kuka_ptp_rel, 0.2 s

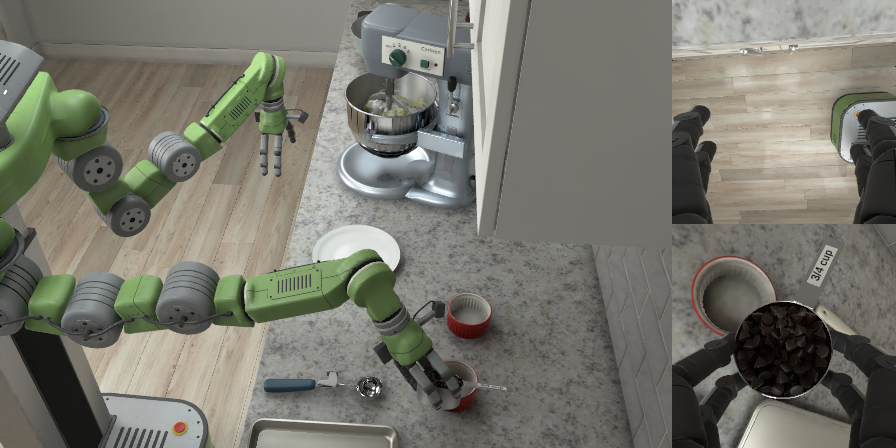R joints -4 77 13 17 16 -94 86, 839 -202 94, 49 -18 -85, 47 -77 43, 72, tips 19 -44 146, 18 44 146, -18 35 146, -18 -37 146. L joints 47 14 90 16 107 163 145, 417 550 32, 3 1 -100, -9 -100 -2, 126, tips 18 74 147, 18 -74 147, -18 -74 147, -18 74 147. Torso joints 577. Camera 793 -962 1136, -11 74 -66, 99 12 -3

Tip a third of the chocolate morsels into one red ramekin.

R: PTP_REL {A1 0.03, A2 -0.58, A3 -0.55, A4 1.56, A5 -1.04, A6 1.93, A7 -8.31}
R: GRIP(57.2)
